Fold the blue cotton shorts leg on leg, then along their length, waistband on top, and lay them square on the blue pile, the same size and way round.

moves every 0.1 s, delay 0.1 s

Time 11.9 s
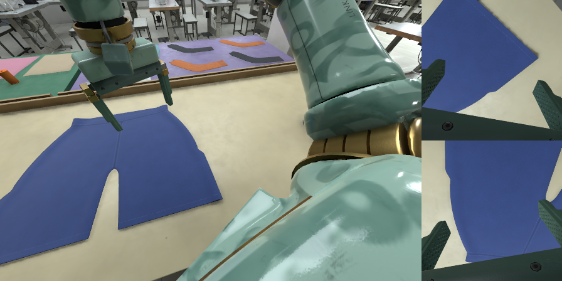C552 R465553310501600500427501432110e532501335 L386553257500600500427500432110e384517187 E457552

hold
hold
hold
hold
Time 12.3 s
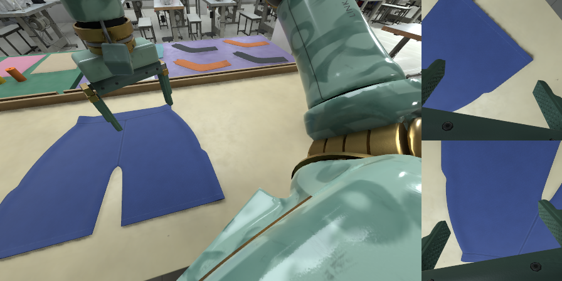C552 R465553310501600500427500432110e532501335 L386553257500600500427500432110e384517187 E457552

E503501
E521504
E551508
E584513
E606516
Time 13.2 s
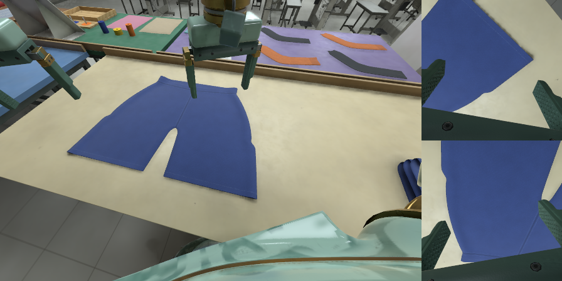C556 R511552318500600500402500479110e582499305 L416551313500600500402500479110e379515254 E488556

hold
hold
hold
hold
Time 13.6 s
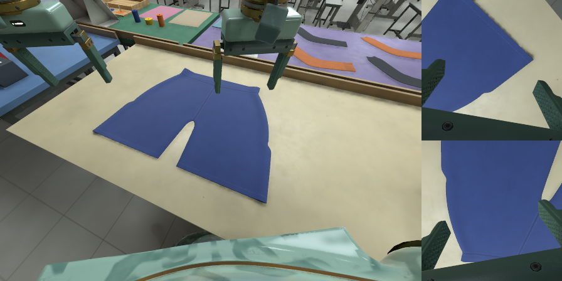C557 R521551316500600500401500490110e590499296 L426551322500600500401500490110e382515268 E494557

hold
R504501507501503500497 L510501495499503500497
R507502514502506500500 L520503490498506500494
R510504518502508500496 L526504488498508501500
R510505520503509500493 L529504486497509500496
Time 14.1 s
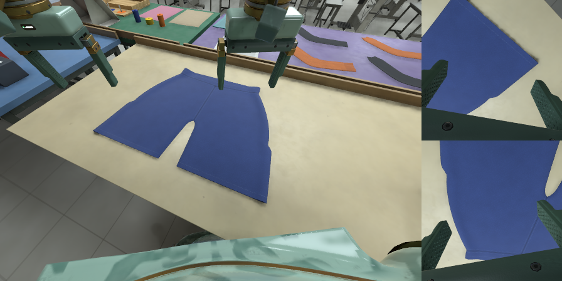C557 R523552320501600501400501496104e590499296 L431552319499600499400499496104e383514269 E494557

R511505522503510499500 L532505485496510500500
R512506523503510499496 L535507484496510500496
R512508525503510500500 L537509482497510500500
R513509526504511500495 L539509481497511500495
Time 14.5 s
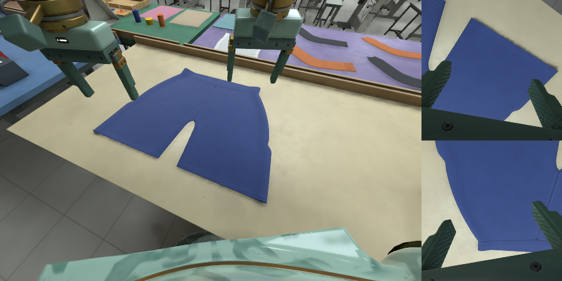C557 R528555331502600505401501511096e592501296 L446555313498600494401499511096e389513274 E494557

R513510527504511499500 L541510480496511500500e524501520
R513511527503510500495 L542511480496510500495e526504521
R513512527503509500500 L543513479497509500500e529504521
R514514528503509499495 L545514479497509500495e533504521
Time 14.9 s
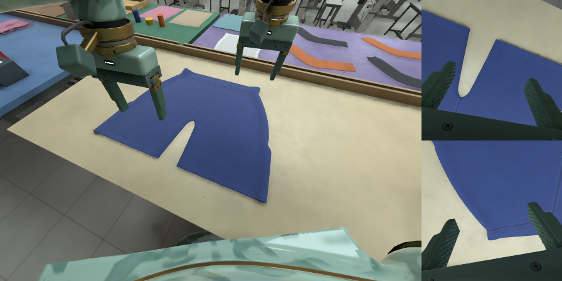C557 R534560343503600509404501527086e592504298 L465560304496599489404499527086e399513283 E494557

R513514527503508500500 L545515479497508500500e536505520
R513515525502506500495 L545516479498506500495e537509519
R512516524502504500500 L545516478499504499500
R511517524502503500495 L545517479499503499495
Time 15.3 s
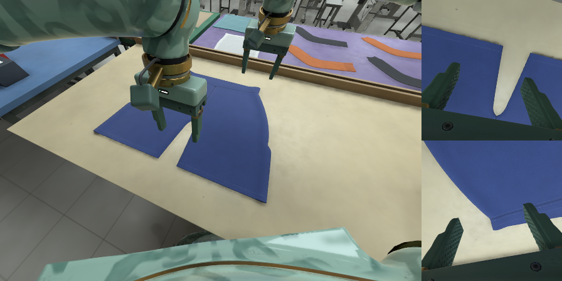C557 R540567355505599511407501537076e591509300 L485567295493599486407499538076e415515292 E494557

R510517523 L544518479
R510518521501501500496 L543518479500500500496
R510519520 L542519481e542514507
R509520519500500500497 L541520481500500499497
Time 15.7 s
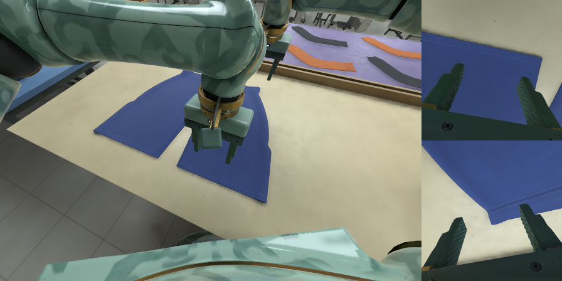C557 R545575365506599512408500540067e589515303 L504575286493599485408499540067e434518297 E494557

R507520517 L538521482
R507519515501500500496 L535520484501500499496
R506519513 L533519485
R505519513 L531519485
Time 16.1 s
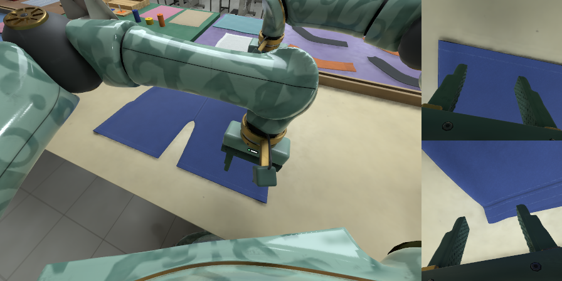C557 R548584373506599512408500540060e585521306 L521584278493599485408499540060e452524297 E494557

R505518511 L528519487e528517495
R504516509501500500496 L525517489500499499496
R503514508 L522515490
R503512507500500500500 L518512491
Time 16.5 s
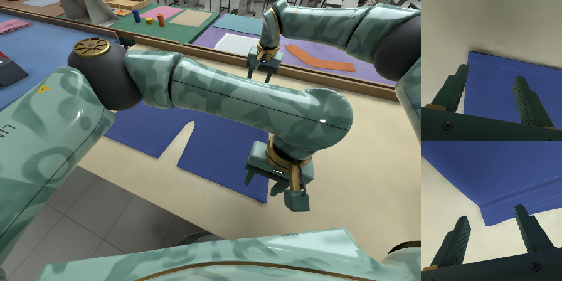C557 R550593378506599513408500540056e582527308 L533593272493599485408500540056e465531295 E494557

R502507504 L510507495
L503502499
hold
hold
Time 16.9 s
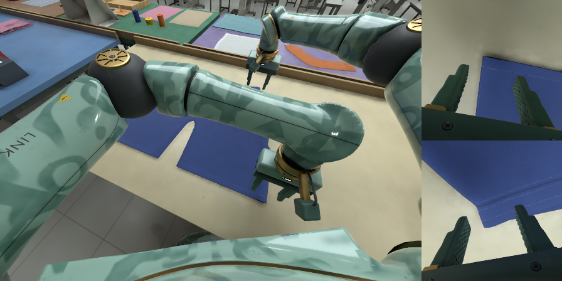C557 R551595379506599512408500540056e580529309 L537595270494599485408500539056e470533293 E494557

R500499499
hold
R500500500 L499501500
R500503500 L499503500
R500505500 L499504500
R501505501 L500505501
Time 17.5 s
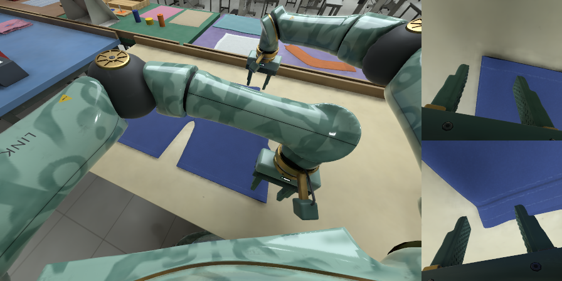C557 R551596379506599513408500540056e580530309 L537596271494599485408500539056e470534294 E494557

R501504501 L500505501
R500504500 L499505501
R500505500 L499505501
R500505501 L499505500
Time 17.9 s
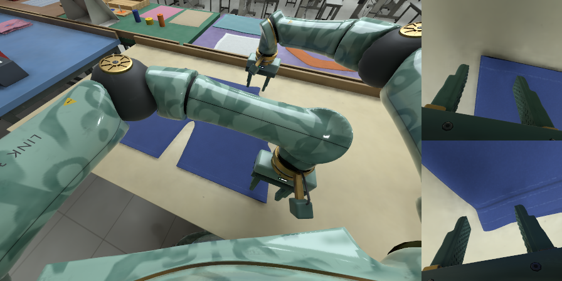C557 R551598380506599513408500540056e579531309 L536598271494599485408500539056e470535294 E494557

R501505501 L499505500
R501504500 L499505501
R500504500 L499505501
R500504501 L500504501
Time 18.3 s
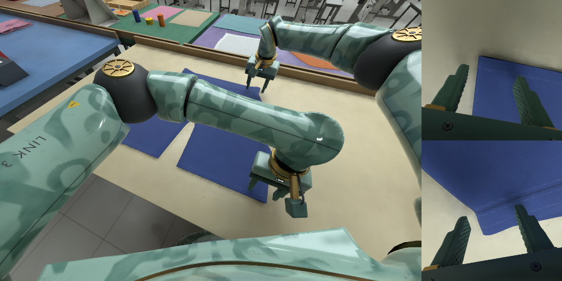C557 R552601380506599513408500540056e579533309 L536601272494599485408500539056e469537294 E494557

R500504501 L500504501
hold
R500500499 L500500500501500500500
hold
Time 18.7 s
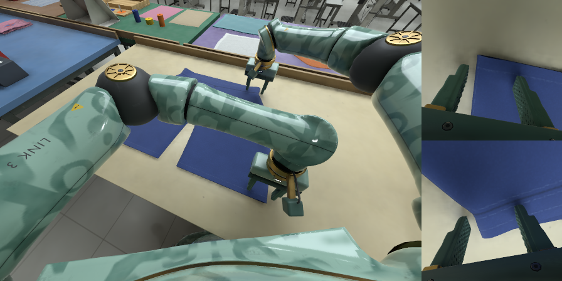C557 R552603381506599513408500540056e578534309 L536603272494599485408500539056e469538294 E494557

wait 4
R500499499
hold
hold
L499500499
R500500500 L499501499
R500502500 L500502499
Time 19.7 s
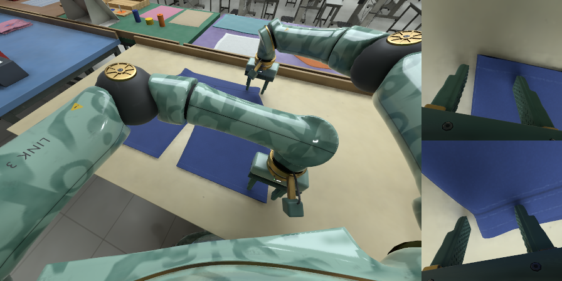C557 R552603381506599513408500540056e578534309 L536603272494599486408500539056e469538294 E494557

R500503500 L500502499
R500502500 L500502499
R500502500 L500502499
R500502500 L500502499
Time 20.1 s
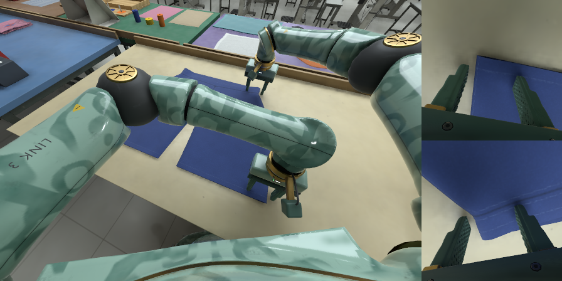C557 R552604381506599513408500540056e578535309 L536604272494599486408500540056e469539294 E494557

R500503500 L500502499
L499502499
L499502499
L500502499
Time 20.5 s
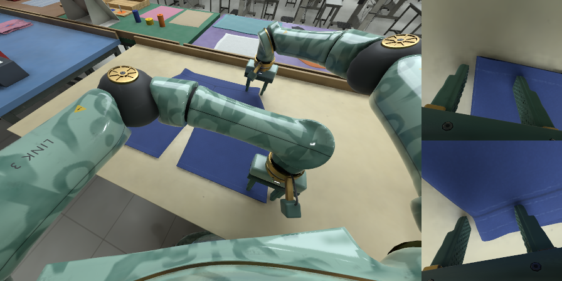C557 R552604381505599513408500540056e578535310 L536604272494599486408500540056e469539294 E494557

R501503500
hold
hold
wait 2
R500503500500500499495 L499502499499500500495
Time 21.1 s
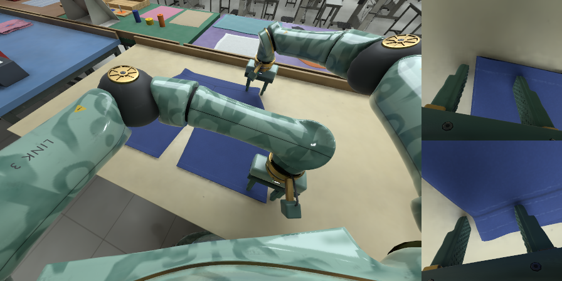C557 R552604381505599513408499539056e578535310 L536604272493599486408499540056e470539294 E494557

R499503500 L499502500
R499503500500500499493 L498502500499500499494
R498503501 L498502500
R499503501500500499495 L498502500499500500493
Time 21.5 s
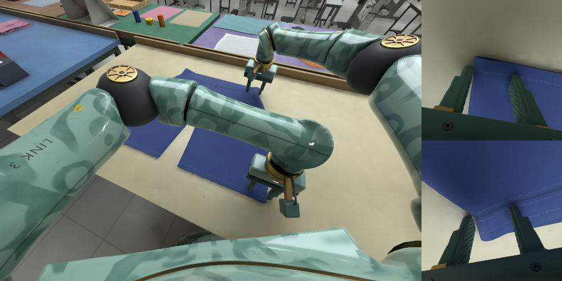C557 R551604381505599513408499539044e577535310 L535604272494599486408500540046e469539294 E494557

R498503501 L497502501
R498503501500500499495 L497502501500500500496
R498503501 L497502501
R498504500500500500495 L497502501499500499495
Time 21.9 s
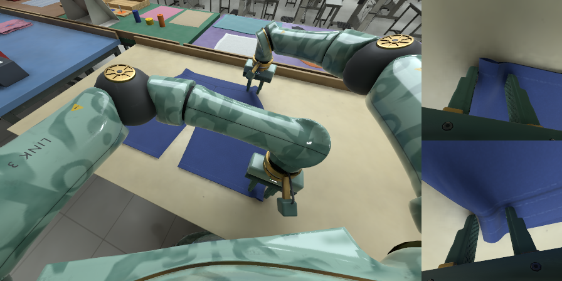C557 R550604382505599513408500539034e576536310 L534604273493599486408499540035e468539294 E494557

R497504501 L497502501
R498503501499500499495 L497502500500499500495
R497503501 L497502501
R498503501500500500495 L497502501499500500495
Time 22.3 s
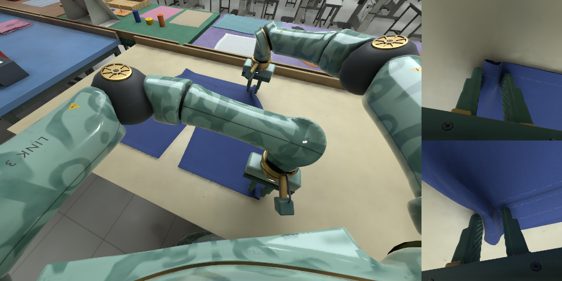C557 R549604382506599513408500539024e575536310 L533604273494599486408500539024e467539295 E494557

R498504501 L497502501
R498503500500500500494 L497502501500500500495
R497503501 L497503501
R497504501500500499495 L497502501500500500494
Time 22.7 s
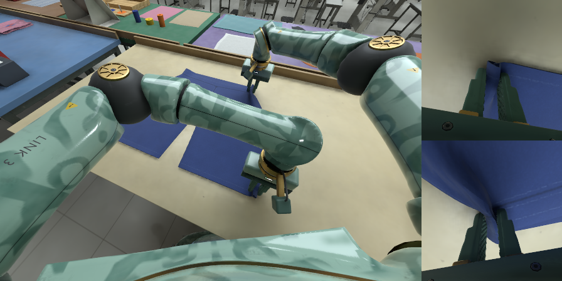C557 R548604383505599513408499539014e574536310 L532604274494599486408500540015e466539295 E494557

R497504501 L496502501
R498503501500500500497 L496503501499500500494
R498503501 L497502501
R498504501 L498502501
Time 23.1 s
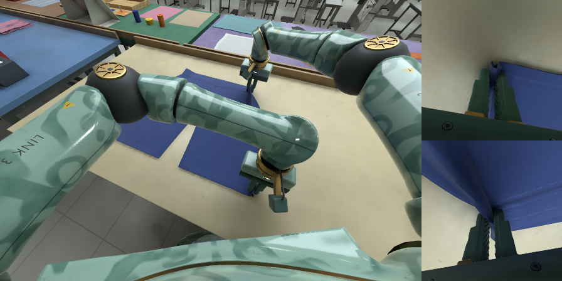C557 R547604383505599513408500539008e572536311 L531604274494599486408500540008e465539296 E494557

hold
R499503500
R499503500
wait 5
L498503500
hold
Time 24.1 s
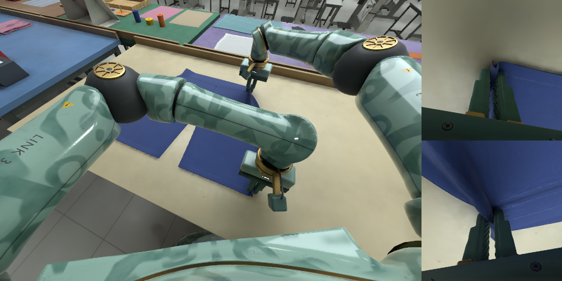C557 R547604383505599513408500539008e571536311 L531604274494599485408500540007e464539296 E494557

L499502500
hold
hold
hold
hold
hold
L499503500
hold
L499502500
R499504500
hold
R499503500
hold
L499503500
hold
L499502500
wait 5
L499503500
hold
L499502500
hold
hold
hold
hold
L499503500
hold
L499502500
hold
R499504500
hold
R499503500
L499503500
hold
L499502500
hold
hold
hold
hold
L499503500
hold
hold
R498501501499500499500 L498497501500500500500
R497499501 L496491502500500499500
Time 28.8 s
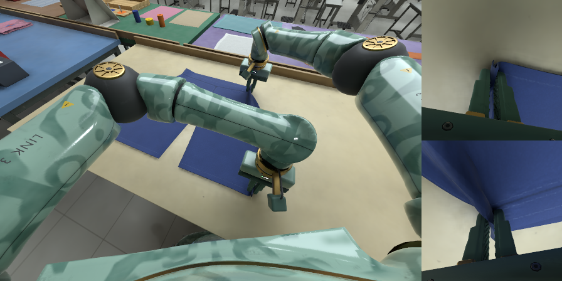C557 R547604383505599513408500539008e571536311 L531604274494599485408500540007e464539296 E494557

R497496501 L495486502
R497494500500500499500 L495483502499500499500
R497492500 L494481502499500498500
R496491501499500499500 L492480503499500498500
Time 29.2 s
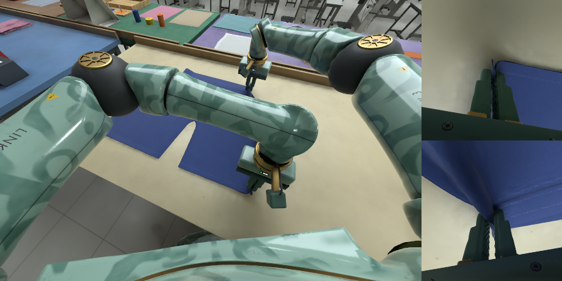C557 R546602383507599512408501539008e569536311 L529599275495599485408502540005e461535296 E494557

R496490501499500498500 L492479503499500498500
R496490500 L491477504498500497500
R496489500501500498500 L490476504498500497500
R497489501502500498500 L488476505499500497500e481491502
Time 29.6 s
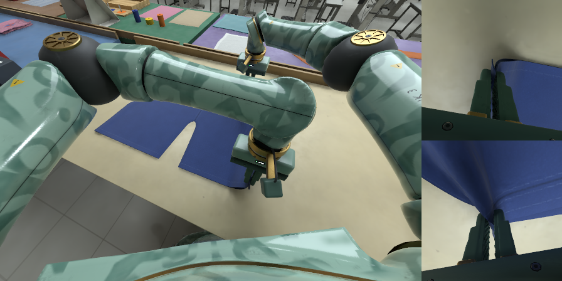C557 R544598384509599511408504539008e565534311 L525589277500599483408506540005e454530298 E494557

R496490501502500498500 L487476505499500497500e478494502
R496490501501500497500 L485477506498500497500e477492501
R496490501501500497500 L484479507498500497500
R496492501501500498500 L484480506498500497500
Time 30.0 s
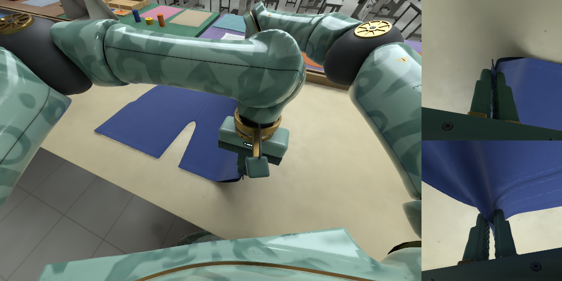C557 R542594384512598513408506540008e563531311 L519579279505598481409512539005e445525298 E494557

R497493500501500499500 L484481507499500497500
R496493500501500498500 L482483507499500498500
R496493501501500498500 L482484508498500498500
R496493501501500498500 L481485508498500497500
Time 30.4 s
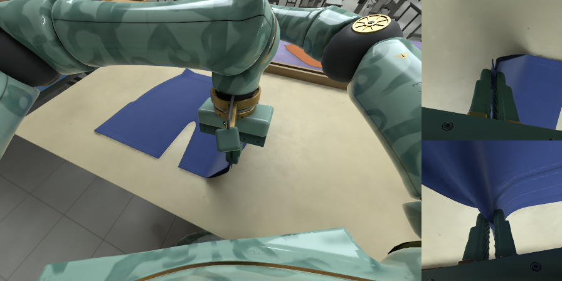C557 R541591385515598515409508540008e561529311 L512570283509597479409517539005e435522297 E494557

R498494500501500499500 L482486508499500497500
R497496500501500499500 L483488507499500498500
R497496500501500499500 L484490507499500499500
R497497500501500499500 L484491506499500498500
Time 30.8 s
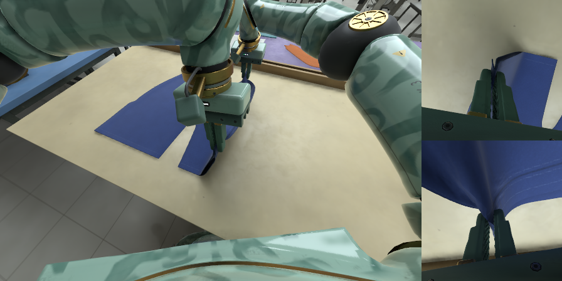C557 R539588386517597516409509540008e559528311 L504564287513596477410522538005e425520296 E494557

R498497500501500499500 L486492505
R499497500 L489494504499500499500
L494497503
R500499499
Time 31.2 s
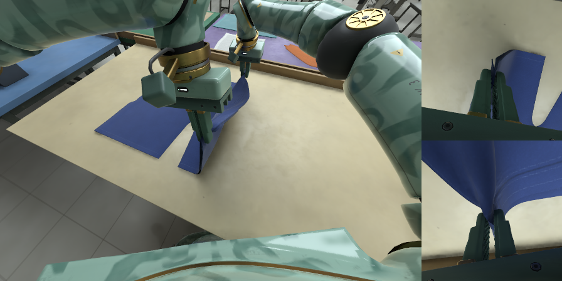C557 R538587386518597517409510540008e558528311 L498561289516596476411524538005e418520294 E494557

hold
hold
hold
hold
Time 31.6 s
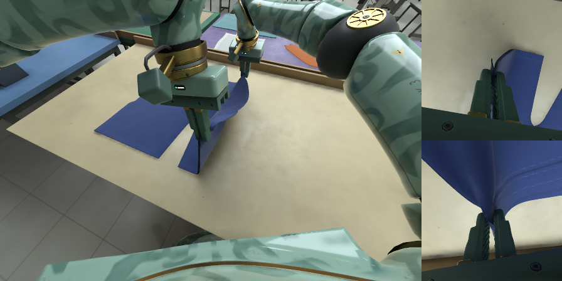C557 R538587386518597517409510540008e558528311 L497561290516596476411524538005e418520294 E494557

L500499499
L500499498
hold
hold
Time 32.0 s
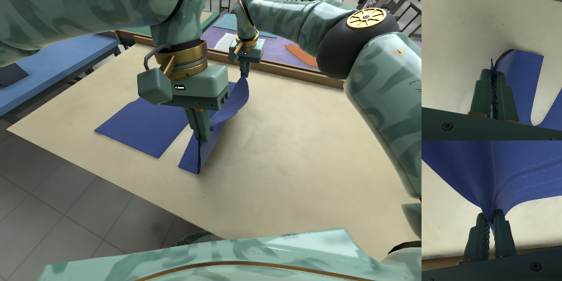C557 R538587386518597517409510540008e558528310 L497561289516596476411524538005e418520294 E494557

hold
hold
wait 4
B500501500
B501502500
